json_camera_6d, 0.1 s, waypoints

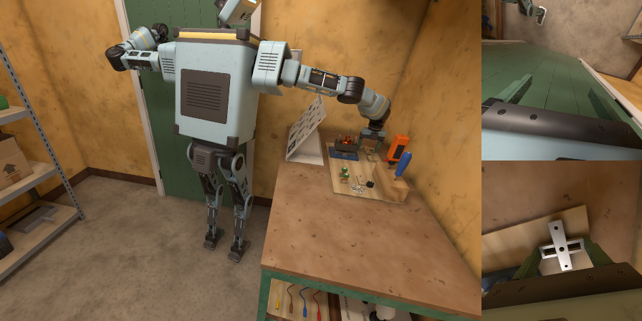R 708 -63 1237, -2 85 52, 96 17 -24, 80. L -466 -577 1385, -1 85 53, -98 -11 16, 110. Base. Camera 602, 1 -85 -52
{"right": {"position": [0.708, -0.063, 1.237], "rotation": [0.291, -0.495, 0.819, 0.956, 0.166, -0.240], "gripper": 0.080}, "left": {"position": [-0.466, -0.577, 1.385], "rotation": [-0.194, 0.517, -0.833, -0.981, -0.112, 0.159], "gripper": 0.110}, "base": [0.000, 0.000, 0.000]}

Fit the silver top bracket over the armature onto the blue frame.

{"right": {"position": [0.705, -0.078, 1.228], "rotation": [0.289, -0.496, 0.819, 0.957, 0.164, -0.238], "gripper": 0.070}, "left": {"position": [-0.466, -0.577, 1.385], "rotation": [-0.203, 0.515, -0.833, -0.979, -0.112, 0.169], "gripper": 0.110}, "base": [0.000, 0.000, 0.001]}
